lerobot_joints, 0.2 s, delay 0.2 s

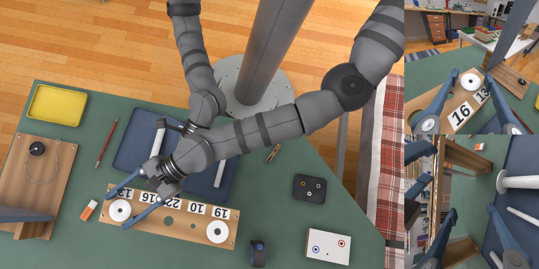R joints 0 10 -19 110 -10 -70 -51, 579 -237 86, 83 -24 -51, -56 -26 -79, 76. L joints 68 -18 -100 45 14 -22 -100, 665 -343 181, 63 -67 -39, -73 -68 -1, 66. Camera 647 -154 979, -24 -3 -97, -16 99 1
{"right_j1.pos": -0.4, "right_j2.pos": 10.2, "right_j3.pos": -19.2, "right_j4.pos": 109.6, "right_j5.pos": -9.9, "right_j6.pos": -69.6, "right_j7.pos": -50.6, "right_grip.pos": 62, "left_j1.pos": 67.8, "left_j2.pos": -17.7, "left_j3.pos": -100.2, "left_j4.pos": 44.5, "left_j5.pos": 14.0, "left_j6.pos": -21.9, "left_j7.pos": -100.2, "left_grip.pos": 53}

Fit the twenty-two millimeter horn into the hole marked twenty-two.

{"right_j1.pos": 0.5, "right_j2.pos": 11.5, "right_j3.pos": -18.6, "right_j4.pos": 111.1, "right_j5.pos": -3.6, "right_j6.pos": -74.3, "right_j7.pos": -55.0, "right_grip.pos": 62, "left_j1.pos": 71.0, "left_j2.pos": -15.4, "left_j3.pos": -101.2, "left_j4.pos": 49.6, "left_j5.pos": 18.8, "left_j6.pos": -24.8, "left_j7.pos": -100.5, "left_grip.pos": 53}
